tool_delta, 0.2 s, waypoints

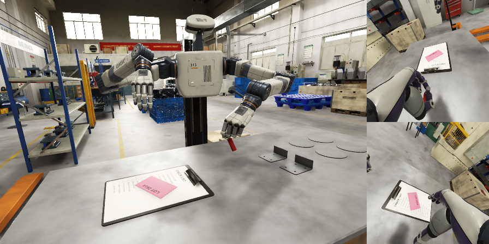R -134 92 709, 0 100 0, 13 0 -99, 96, tips 15 -12 123, 21 106 124, 4 106 125, -13 107 122, -28 104 102. L 162 236 696, -22 96 16, 70 4 72, 2, tips 18 -34 106, 19 -56 108, 6 -45 65, -10 -42 59, -22 -41 53. Base. Camera 349, -1 22 97, 100 5 0

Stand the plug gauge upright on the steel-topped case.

R500500500500500500500 L487456512504502495498t499497498i501504498m500500500r500500500l501501501
